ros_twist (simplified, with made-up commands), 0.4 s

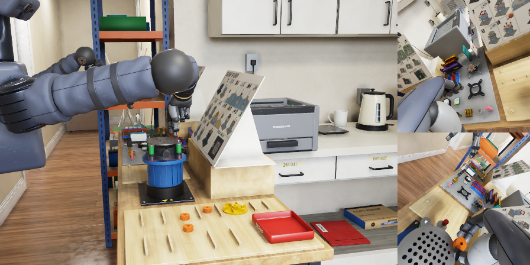R 528 -58 196, 1 3 -100, 30 95 3, 18, tips 16 30 124, 24 63 125, 6 63 125, -10 42 56, -22 42 51. L 471 305 240, 0 0 -100, -100 0 0, 96, tips 15 12 123, 21 -106 124, 4 -106 125, -13 -107 122, -28 -104 102. Base. Camera -62 -1149 446, 52 83 -20, 85 -53 -1

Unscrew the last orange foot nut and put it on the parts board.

right_twist: {linear: {x: 0.001, y: 0.000, z: -0.002}, angular: {x: 0.00, y: 0.01, z: 1.84}}
right_gripper: {position: 0.004}
right_thumb: {thumb_x: -0.003, thumb_y: 0.001, thumb_z: 0.003}
right_index: {index_x: 0.000, index_y: 0.000, index_z: 0.000}
right_middle: {middle_x: 0.000, middle_y: 0.000, middle_z: 0.000}
right_ring: {ring_x: 0.000, ring_y: 0.000, ring_z: 0.000}
right_little: {little_x: 0.000, little_y: 0.000, little_z: 0.000}
left_twist: {linear: {x: 0.000, y: 0.000, z: 0.000}, angular: {x: 0.00, y: 0.00, z: 0.00}}
left_gripper: {position: 0.096}
left_thumb: {thumb_x: 0.000, thumb_y: 0.000, thumb_z: 0.000}
left_index: {index_x: 0.000, index_y: 0.000, index_z: 0.000}
left_middle: {middle_x: 0.000, middle_y: 0.000, middle_z: 0.000}
left_ring: {ring_x: 0.000, ring_y: 0.000, ring_z: 0.000}
left_little: {little_x: 0.000, little_y: 0.000, little_z: 0.000}
cmd_vel: {linear: {x: 0.000, y: 0.000}, angular: {z: 0.000}}
